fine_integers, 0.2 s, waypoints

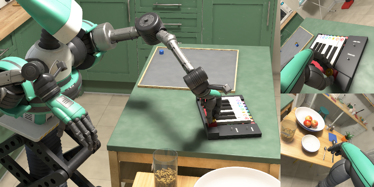R 403 -332 217, 1 0 -100, 100 1 1, 96, tips 15 -12 123, 21 106 124, 4 106 125, -13 107 122, -28 104 102. L 629 165 66, 1 0 -100, -10 -100 0, 22, tips 15 -28 124, 24 -64 126, 6 -65 125, -10 -40 66, -21 -39 59. Base. Camera 1086 -1215 915, -42 78 -46, 89 45 -4
40314,-33245,21749,22115,22296,97,9600,1496,-1205,12306,2110,10566,12423,396,10633,12532,-1253,10669,12162,-2814,10437,10222,62912,16510,6598,31358,-1506,216,2155,1506,-2793,12429,2358,-6373,12581,592,-6523,12543,-978,-3986,6586,-2136,-3900,5916,0,0,0

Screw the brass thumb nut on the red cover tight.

40256,-33187,21820,22116,22296,107,9600,1492,-1200,12307,2112,10562,12425,393,10631,12533,-1256,10666,12164,-2815,10434,10224,62722,16462,6379,31368,-1001,97,567,1560,-3600,12178,2310,-5882,12382,592,-6110,12344,-980,-3985,6561,-2097,-3843,5845,5,-15,0
